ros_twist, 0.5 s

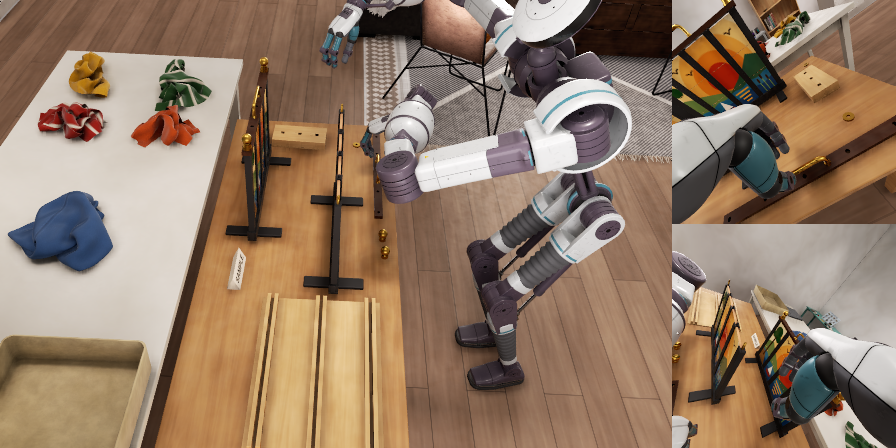R 619 -381 436, 12 11 -99, 73 67 17, 41, tips 21 27 153, 30 88 155, 6 88 154. L 468 -332 108, 0 0 -100, -99 15 0, 34, tips 21 -31 153, 30 -85 155, 6 -85 155. Base. Camera 884 1494 1453, -11 -73 -67, -99 11 4

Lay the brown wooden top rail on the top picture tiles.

right_twist: {linear: {x: 0.000, y: 0.000, z: 0.000}, angular: {x: 0.00, y: 0.00, z: 0.00}}
right_gripper: {position: 0.041}
right_thumb: {thumb_x: 0.000, thumb_y: 0.000, thumb_z: 0.000}
right_index: {index_x: 0.000, index_y: 0.000, index_z: 0.000}
right_middle: {middle_x: 0.000, middle_y: 0.000, middle_z: 0.000}
left_twist: {linear: {x: 0.001, y: 0.000, z: -0.083}, angular: {x: -0.01, y: 0.00, z: 0.02}}
left_gripper: {position: 0.026}
left_thumb: {thumb_x: 0.000, thumb_y: -0.009, thumb_z: 0.000}
left_index: {index_x: 0.000, index_y: 0.006, index_z: 0.000}
left_middle: {middle_x: 0.000, middle_y: 0.006, middle_z: 0.000}
cmd_vel: {linear: {x: 0.000, y: 0.000}, angular: {z: 0.000}}
